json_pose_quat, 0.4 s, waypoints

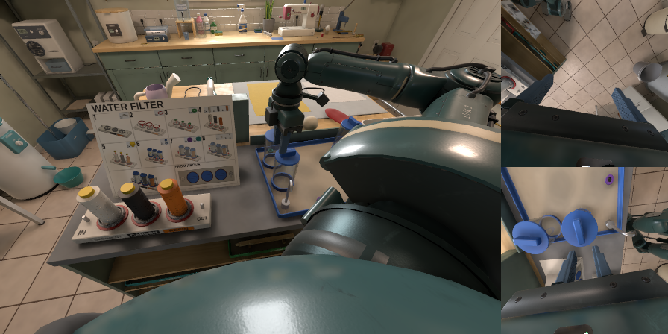R 320 -408 1069, 0 0 -100, -88 48 0, 30. L 330 419 1206, 0 0 -100, 0 100 0, 110. Base. Head -45 46. Camera 86 -57 1402, 49 -49 -72, -71 -71 0
{"right": {"position": [0.320, -0.408, 1.069], "rotation": [0.001, -0.509, 0.861, 0.000], "gripper": 0.030}, "left": {"position": [0.330, 0.419, 1.206], "rotation": [0.000, -0.001, 1.000, -0.001], "gripper": 0.110}, "base": [0.000, 0.000, 0.000], "head": [-0.784, 0.798]}

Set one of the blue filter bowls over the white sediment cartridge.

{"right": {"position": [0.307, -0.437, 1.064], "rotation": [0.006, -0.466, 0.885, 0.003]}, "head": [-0.782, 0.798]}
